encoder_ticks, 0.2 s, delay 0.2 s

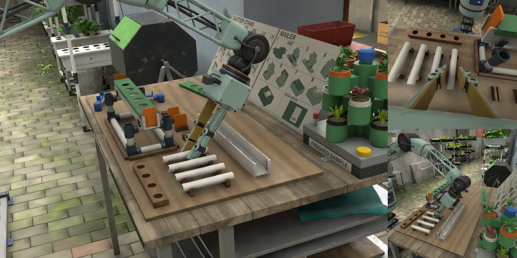R joints 8 66 58 -5 91 -7, 852 -146 47, -58 0 -82, 0 100 0, 38. Torso joints 153. Base. Camera 476 -1287 628, 29 87 -39, 93 -35 -7
2141,2797,2706,1994,3087,1971,38,153,0,0,2048

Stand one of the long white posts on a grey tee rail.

2140,2793,2712,1993,3079,1973,1,153,0,0,2048
